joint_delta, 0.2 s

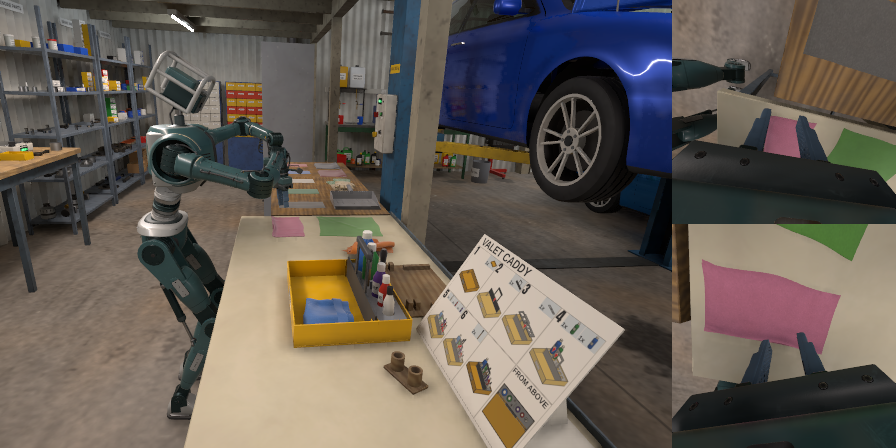R joints 76 19 -75 102 74 -102 51, 434 -31 116, 9 -1 -100, 45 -89 5, 36. L joints 108 52 -106 116 -80 83 -28, 406 206 151, -1 0 -100, 100 1 -1, 36. Torso joints 406. Base. Camera 361 -1726 588, 17 93 -31, 99 -16 4

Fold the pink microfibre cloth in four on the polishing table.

R495477506461501493563500 L500500500501500500500500 B500500500
